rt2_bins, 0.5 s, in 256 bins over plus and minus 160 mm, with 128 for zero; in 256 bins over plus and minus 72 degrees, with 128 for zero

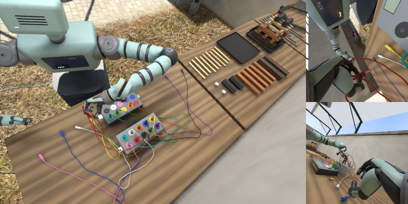R 428 -148 932, -3 77 -64, 47 58 67, 11, tips 14 23 90, 14 56 92, 5 36 62. L 471 89 968, 68 -51 -53, 60 80 1, 2, tips 14 -28 91, 16 -46 92, 6 -38 52. Base. Camera 740 231 1584, -42 22 -88, 23 96 14

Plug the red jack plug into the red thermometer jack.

0 128 128 128 128 128 128 222 128 128 128 128 128 128 128 128 128 127 127 128 128 128 128 255 128 128 128 128 128 128 128 128 128 128 128 132
